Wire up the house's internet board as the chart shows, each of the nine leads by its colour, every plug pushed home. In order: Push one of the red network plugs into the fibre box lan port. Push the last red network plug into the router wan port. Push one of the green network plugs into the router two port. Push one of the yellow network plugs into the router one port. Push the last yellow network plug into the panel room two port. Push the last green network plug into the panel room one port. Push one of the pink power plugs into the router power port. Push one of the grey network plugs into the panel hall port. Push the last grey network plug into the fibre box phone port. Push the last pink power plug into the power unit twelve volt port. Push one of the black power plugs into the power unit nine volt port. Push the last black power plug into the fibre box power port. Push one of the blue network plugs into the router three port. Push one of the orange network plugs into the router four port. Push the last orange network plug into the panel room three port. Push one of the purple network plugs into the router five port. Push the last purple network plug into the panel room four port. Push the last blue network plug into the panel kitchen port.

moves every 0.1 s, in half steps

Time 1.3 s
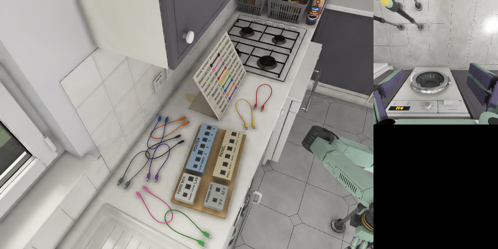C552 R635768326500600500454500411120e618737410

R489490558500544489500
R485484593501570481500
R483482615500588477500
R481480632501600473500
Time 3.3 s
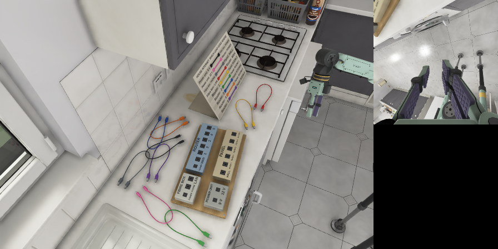C552 R627747460483587453575542551027e719731476

R502478633498598476500e511504500
R502476629499596474500e497494497
R503476620501592475500e484490498
R502480594501574479500e475496504
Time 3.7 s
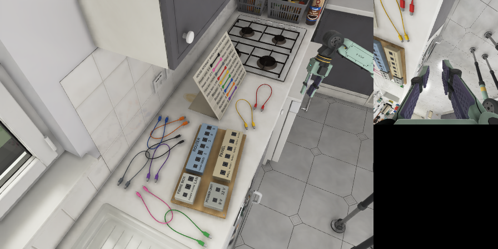C552 R628742487471590468596526486027e719731476

R501486566501550485500e475496504
R500492536501528492500
hold
hold
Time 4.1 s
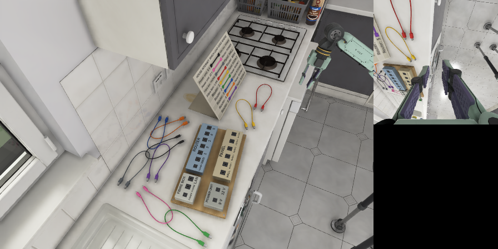C552 R629740496470592475591519463027e716730476

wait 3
R498500499
hold
R498500499
hold
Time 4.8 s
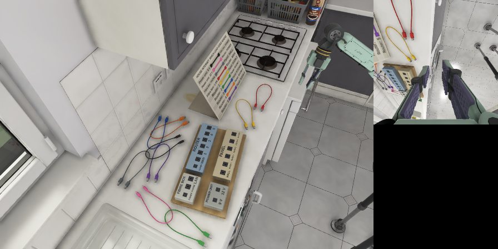C552 R628741496470592475591520464027e716730476

hold
hold
Re496506505
Re492516510
hold
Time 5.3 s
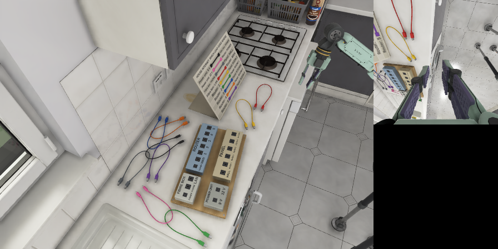C552 R628740496470592475591520464027e715732477

hold
hold
hold
B507501503
B519504508
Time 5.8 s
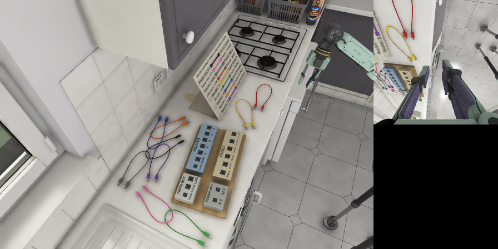C552 R627740496470592475591520465027e714732478

B533507515
B545510520
B554512524
B559513525
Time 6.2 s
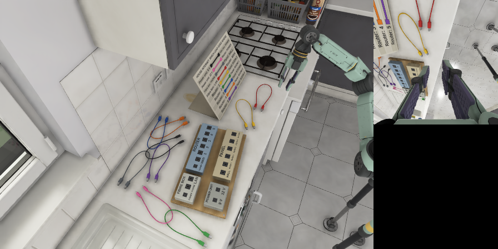C552 R599740493472592473593520470027e691732480

B560513526
B557512525
B550511522
B539509517
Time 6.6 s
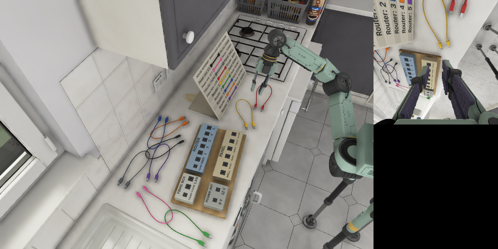C552 R568741488474592471595519477027e659732482

R504496500500500500500 B526506512
B511502505
hold
hold
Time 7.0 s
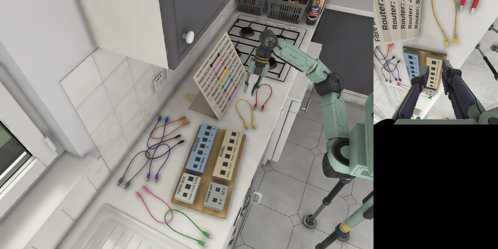C552 R562740487475592471596519478027e650732482

hold
hold
hold
hold
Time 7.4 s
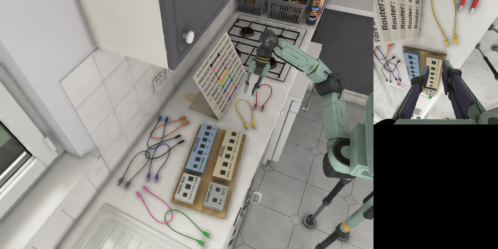C552 R562740487475592471596519478027e650732482

R509522516501502503500
R517546534
R534572559501502498500
R543586575501500492500
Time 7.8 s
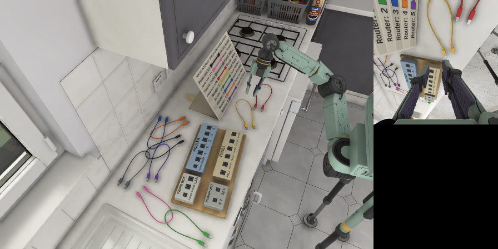C552 R567751496475593472595519477027e655737484

R547598586503500486500e522532510
R549600586504498482500e516514504
R552596585503498480500e508512503
R547590575502498482500e500512504
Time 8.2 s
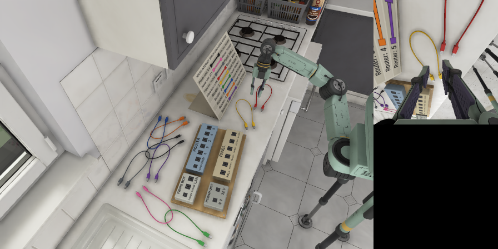C552 R578772513487595473597507479027e658743485

R533576550502498484500e495504502
R518560528500498487500e493504502
R505530508
R501510503
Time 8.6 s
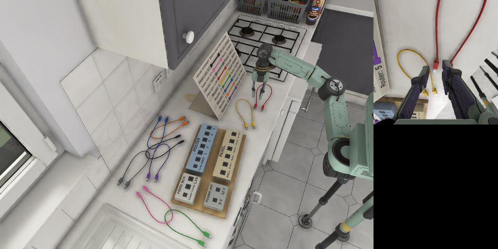C552 R581783519494596472598500480027e657744486

R500500500503500499500
hold
R499502497500502500500
R501512496500510500500
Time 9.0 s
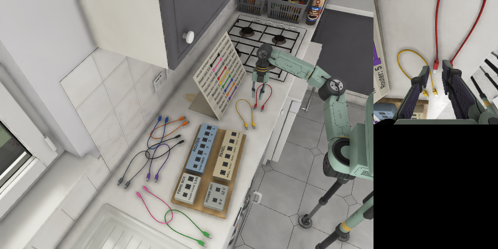C552 R581783519494596473598500478027e658744486

R503526492500520500500
R502540490500522500500
R502546488500520500500
R499538491500512500500
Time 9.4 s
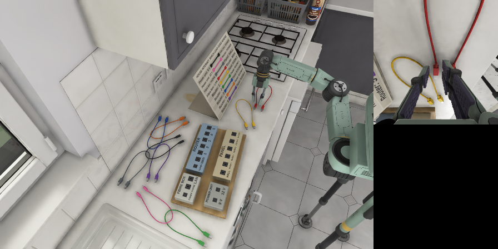C552 R582791516491596475593500464027e663747486

R498530493
hold
R501506498
hold
R500500500500500500473
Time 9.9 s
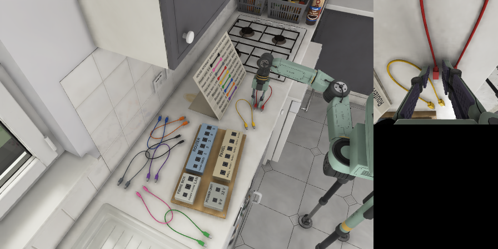C552 R581794516490596475593500464027e664749486

hold
hold
hold
hold
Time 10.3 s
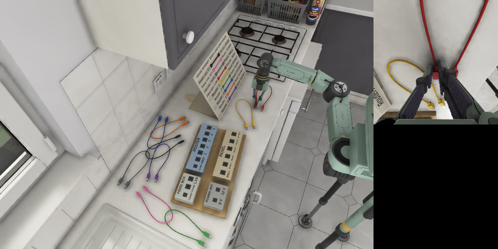C552 R581794516490596475593500464013e664749486

hold
hold
hold
hold
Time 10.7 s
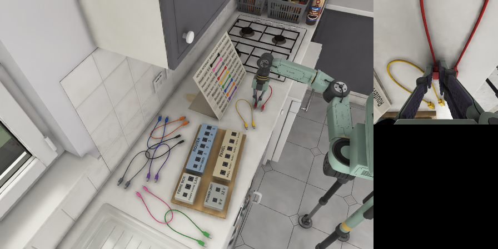C552 R581794516490596475593500464012e664749486

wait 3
R502500501
hold
R502500501
hold
hold
R501474498502498505500
R500442496506494513500
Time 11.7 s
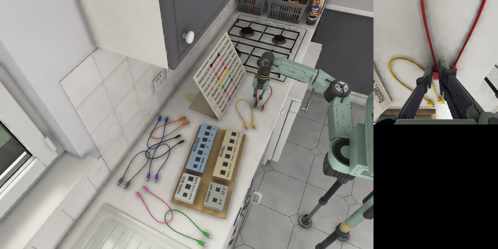C552 R581791516488596476594503465012e665748486

R499404491510490519500
R499380485513488522500
R502364482516488525500
R506362477516488527500
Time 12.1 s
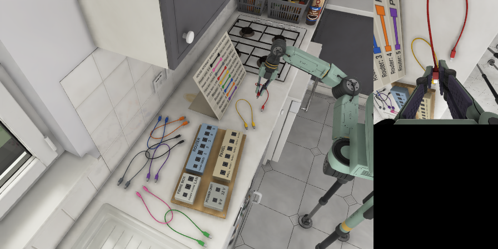C552 R582765512474595485594522474012e671739482

R508364473516488527500
R505362468516490527500e523478483
R506364466518490528500e514490490
R504370465518490528500e507492494
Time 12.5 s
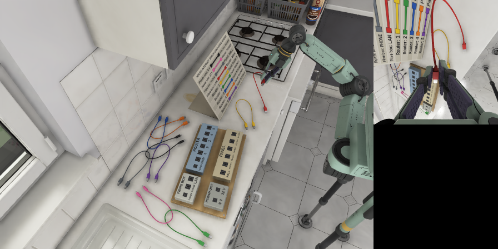C552 R583736506456590494589543485012e676733477

R503368463519488528500e500488494
R500370460521488529500e492488497
R493372455523490530500e482492502
R486376450523488530500e467496509
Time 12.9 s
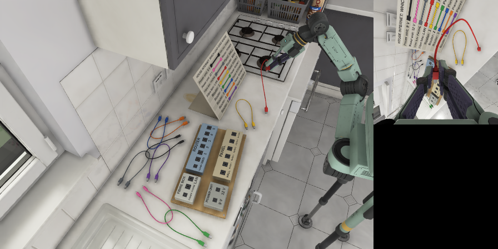C552 R583708496438579504579562501012e675731476

R473384439525486531500e448500515
R460392428526484529500e433496514
R442412419525484524500e429488508
R426428411526484522500e427482503
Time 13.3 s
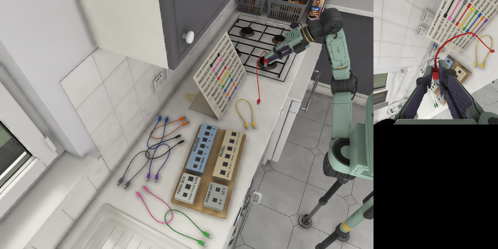C552 R573687481424564509564573522012e663728479

R407450410525484518500e431480496
R396472417525486513500e426482494
R385488424524488511500e422486493
R376498427524488509500e421486488
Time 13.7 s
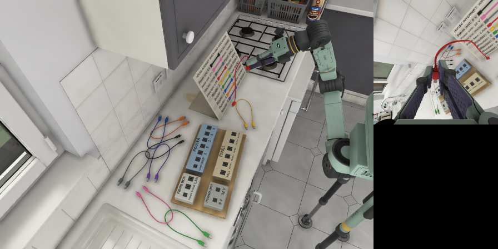C552 R551681464418555512555572542012e647724477

R374504437523490508500e418490485
R372504442523490508500e404498482
R371502446520490509500e389510478
R368502447522490510500e376518472
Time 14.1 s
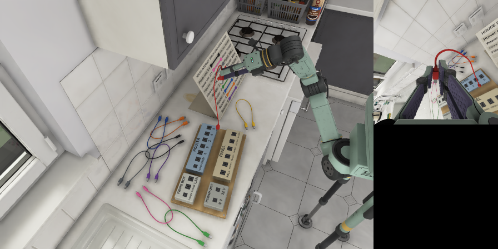C552 R524681451414549514547567557012e626722473

R366504448522492510500e375526463
R369510452522494510500e388526457
R369520445524494511500e406522455
R376530444528494510500e414530456
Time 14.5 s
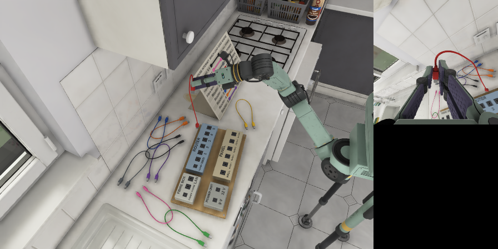C552 R496684440410541517540559570012e603726464

R385548436531496509500e422536458
R400568431529496508500
R420588428528496506500
R441602427526496503500
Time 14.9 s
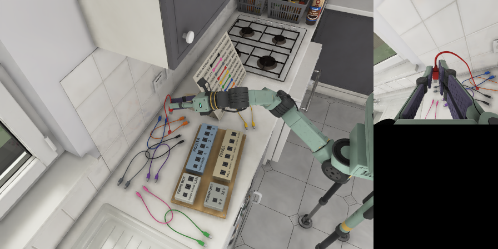C552 R477699426408532522536545582012e589733457

R462614429525496501500
R481624431525496496500
R502626437523496496500
R516630444522496493500e500526513
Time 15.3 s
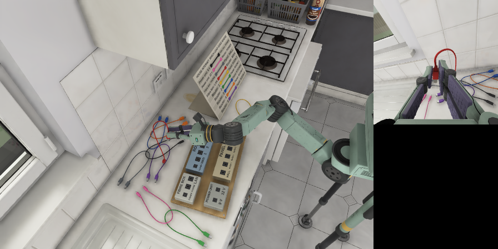C552 R474725411408529525534529590012e585742458

R532626454520496492500e503522514
R545622459518498492500e505526517
R554624462517498494500e503532516
R560624464517498494500e501530513
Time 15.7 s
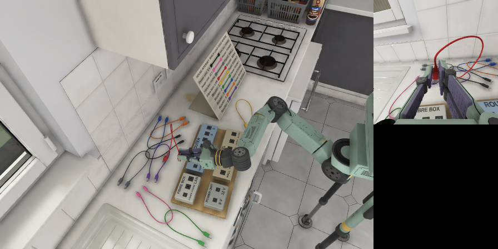C552 R484751402408529527533515593012e586748461

R554620469519500494500e494528504
R543614471518500496500e487528495
R527590478516500497500e486518491
R516566485516500497500e486514491
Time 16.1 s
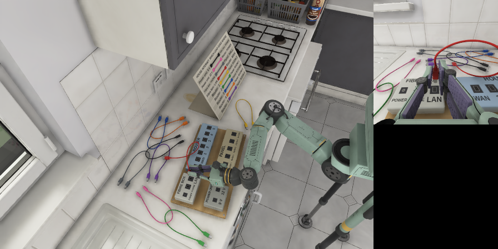C552 R492772397409527531532502595012e585753461

R507532494e493504495
R503512499
hold
hold
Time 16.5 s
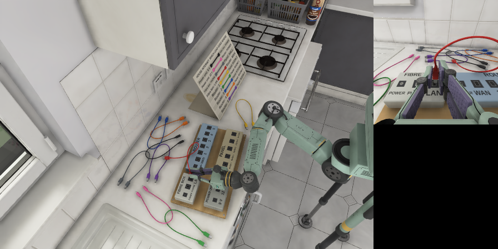C552 R493775396409527531532499595012e584754460

hold
hold
R499500497502498501500
R498504495
R498506495
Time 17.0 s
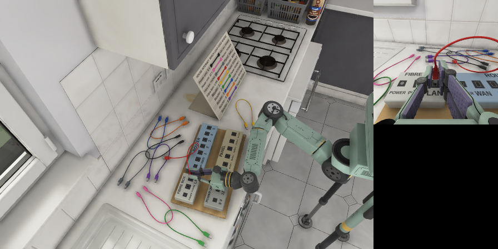C552 R493776396409527531532499595012e584754460

R499506497
R500508500
R500512500501500498500
R500518500499500497500
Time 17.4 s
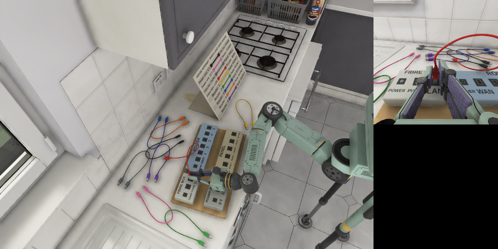C552 R493777396409527531532498595012e583755460

R498522499500500496500
R497528501498500495500
R497528501498500493500
R497526501
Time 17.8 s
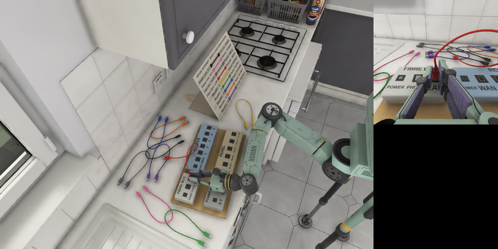C552 R493780396409529531532499595012e583757460

hold
hold
R498508499499500497500
R498502499500500500514
R498500499
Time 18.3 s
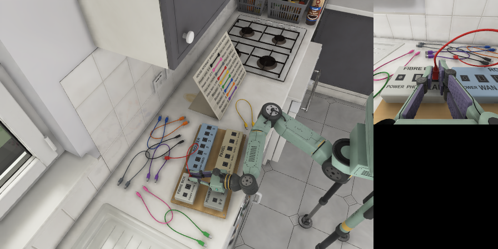C552 R493781396409528531532498595013e583757460

hold
hold
hold
hold
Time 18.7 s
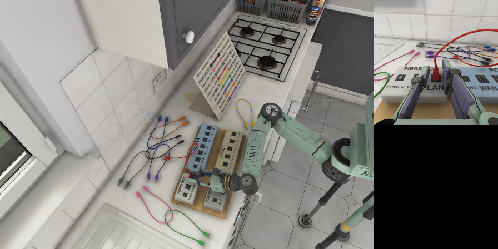C552 R493780395409529531532498595026e583757460

R504498500e502492501
R528490493496504500500e504466495
R550482491487510500500e504452489
R559476509472526500500e504454489
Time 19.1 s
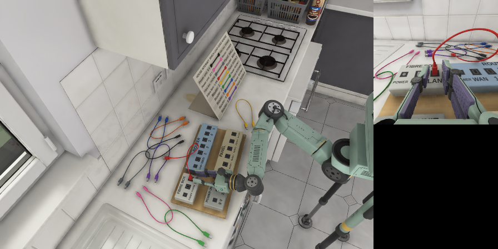C552 R500778394411531534537505593026e583751459

R550474538454544502500e508458495
R529476571442558502500e513474505
R511480591435566502500e519480513
R500486587444558503500e517496517
